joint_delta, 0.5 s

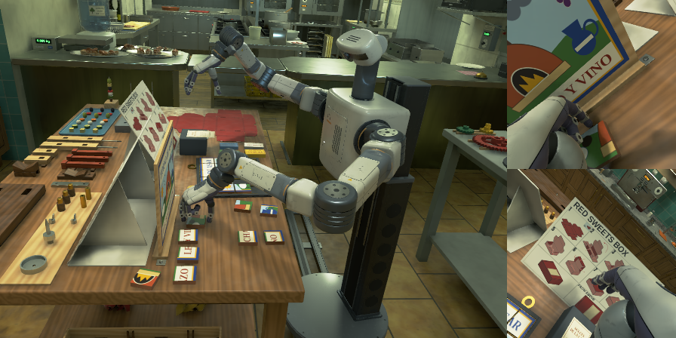R joints 97 62 -59 104 -102 97 -142, 535 -324 279, 0 0 -100, 100 0 0, 96, tips 15 -12 123, 21 106 124, 4 106 125, -13 107 122, -28 104 102. L joints 80 44 -84 102 55 -66 51, 613 150 18, 0 0 -100, -98 21 0, 41, tips 15 -9 124, 15 -85 125, 7 -44 74, -10 -40 66, -22 -39 59. Torso joints 602. Base. Camera 718 1161 667, -24 -87 -43, -97 23 6

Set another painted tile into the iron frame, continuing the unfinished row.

R499501500501500499500500 L507501488499505510498494t500496500i500505500m500500500r500500499l500500499 B500500500
